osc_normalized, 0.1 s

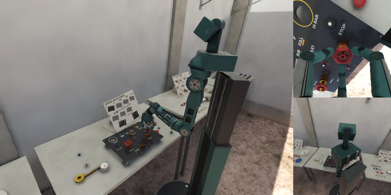R 354 -183 128, 0 0 -100, -68 74 0, 48, tips 0 -32 152, 29 17 152, -28 16 152. Base. Camera 395 870 899, -2 -91 -42, -100 1 4

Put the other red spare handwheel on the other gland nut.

[0.000, 0.001, -0.014, 0.000, 0.000, 0.000, 0.55, 0.000, 0.000, 0.000, 0.000, 0.000, 0.000, 0.000, 0.000, 0.000, 0.000, 0.000, 0.000]
